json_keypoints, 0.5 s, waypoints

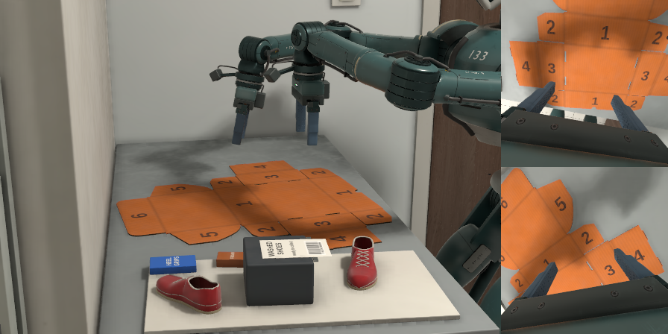R 607 -171 119, 21 8 -97, -21 -97 -13, 106. L 486 24 172, 2 -1 -100, 0 -100 1, 105. Base. Camera 846 1620 600, -14 -94 -30, -99 15 -1
{"right": {"points": [582.3, -181.2, 236.1, 620.9, -110.4, 127.2, 593.9, -232.2, 111.2]}, "left": {"points": [483.5, 25.0, 292.0, 485.6, -38.1, 172.4, 485.5, 86.7, 171.6]}, "base": [0.0, 0.0, 0.000]}

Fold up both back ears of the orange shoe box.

{"right": {"points": [614.3, -155.2, 161.7, 639.6, -94.0, 48.6, 638.7, -198.7, 40.5]}, "left": {"points": [529.6, 84.2, 219.2, 544.5, 26.3, 102.7, 544.9, 131.2, 97.9]}}
